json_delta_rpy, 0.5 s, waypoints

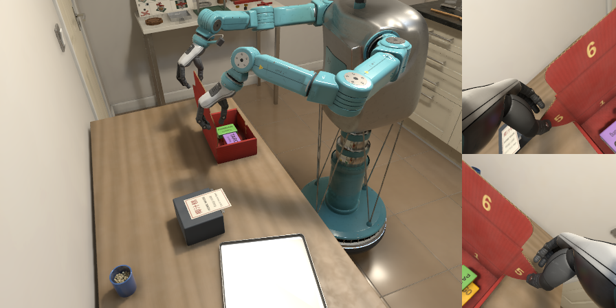R 681 4 195, -6 8 -100, 98 22 -4, 27, tips 15 26 125, 21 68 126, 4 68 125. L 635 286 197, -2 -9 -100, -99 -12 3, 26, tips 15 -26 124, 21 -67 125, 4 -67 125. Base. Camera 683 1171 769, -8 -78 -62, -99 15 -6

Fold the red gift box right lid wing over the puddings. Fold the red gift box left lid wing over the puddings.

{"right": {"position": {"x": -1.4, "y": -0.4, "z": -22.4}, "rotation": {"roll": 0.1, "pitch": 0.0, "yaw": 0.0}, "grip": 0.08, "thumb": {"thumb_x": 0.1, "thumb_y": 10.6, "thumb_z": 0.0}, "index": {"index_x": 0.0, "index_y": -10.7, "index_z": 0.1}, "middle": {"middle_x": 0.0, "middle_y": -8.9, "middle_z": 0.1}}, "left": {"position": {"x": -1.1, "y": -0.1, "z": -21.9}, "rotation": {"roll": -0.1, "pitch": 0.0, "yaw": -0.1}, "grip": 0.15, "thumb": {"thumb_x": 0.1, "thumb_y": -5.1, "thumb_z": 0.0}, "index": {"index_x": 0.0, "index_y": 7.1, "index_z": 0.0}, "middle": {"middle_x": 0.0, "middle_y": 8.9, "middle_z": 0.1}}, "base": {"forward": 0.1, "left": 0.0, "turn_left": 0.0}}
